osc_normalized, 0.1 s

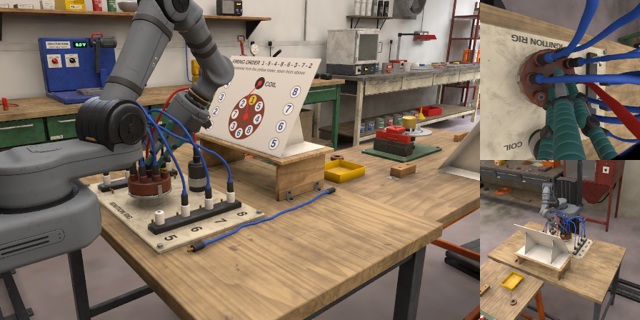R 394 223 134, -48 37 -80, -64 48 60, 19. Base. Camera -45 -748 446, 58 76 -29, 79 -61 -1

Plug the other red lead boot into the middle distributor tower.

[0.000, 0.000, 0.010, -0.003, 0.000, 0.006, 1.00, 0.000, 0.000, 0.000]
